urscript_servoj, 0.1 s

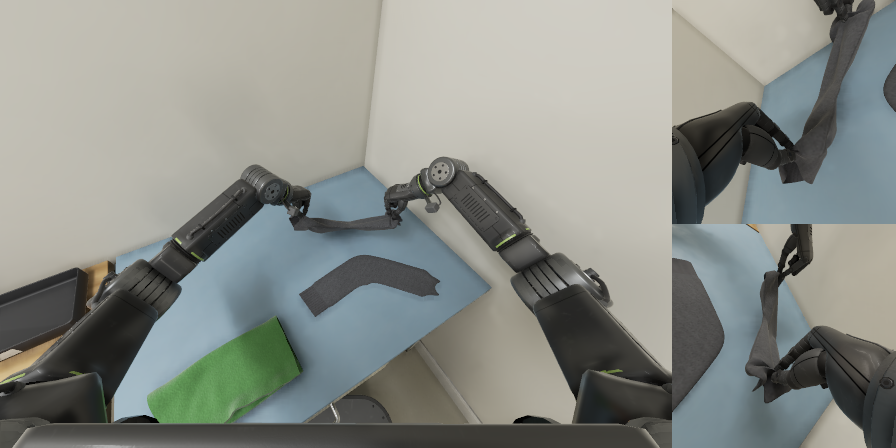R joints 51 32 -45 71 77 -69 -45, 603 -163 311, 1 0 -100, 42 91 0, 0, tips 13 32 105, 15 43 106, 5 38 53, -9 36 47, -18 35 43. L joints 48 27 -49 84 47 -64 5, 607 97 310, 1 0 -100, -82 57 -1, 0, tips 10 -30 105, 15 -41 105, 5 -38 53, -8 -36 47, -18 -35 42. Torso joints 782. Base. Head 0 50. Camera 131 0 834, 64 0 -77, 0 -100 0
servoj([0.8840, 0.5509, -0.7873, 1.2445, 1.3381, -1.1995, -0.7811]) # right
rq_move(255) # right
set_thumb([0.013, 0.032, 0.105]) # right
set_index([0.015, 0.043, 0.106]) # right
set_middle([0.005, 0.038, 0.053]) # right
set_ring([-0.009, 0.036, 0.047]) # right
set_little([-0.018, 0.035, 0.043]) # right
servoj([0.8320, 0.4678, -0.8584, 1.4636, 0.8229, -1.1086, 0.0816]) # left
rq_move(255) # left
set_thumb([0.010, -0.030, 0.105]) # left
set_index([0.015, -0.041, 0.105]) # left
set_middle([0.005, -0.038, 0.053]) # left
set_ring([-0.008, -0.036, 0.047]) # left
set_little([-0.018, -0.035, 0.042]) # left
set_torso([0.782])
set_base([0.000, 0.000, 0.0000])
set_head([0.0007, 0.8740])

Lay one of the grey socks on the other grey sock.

servoj([0.7964, 0.6532, -0.7563, 1.3843, 1.3964, -1.2208, -0.8159]) # right
set_thumb([0.014, 0.051, 0.098]) # right
set_index([0.017, 0.025, 0.097]) # right
set_little([-0.018, 0.034, 0.043]) # right
servoj([0.7339, 0.5038, -0.8763, 1.6948, 0.6848, -1.1863, 0.2994]) # left
set_thumb([0.015, -0.048, 0.098]) # left
set_index([0.017, -0.025, 0.097]) # left
set_little([-0.018, -0.034, 0.043]) # left
set_base([0.000, 0.000, -0.0002])
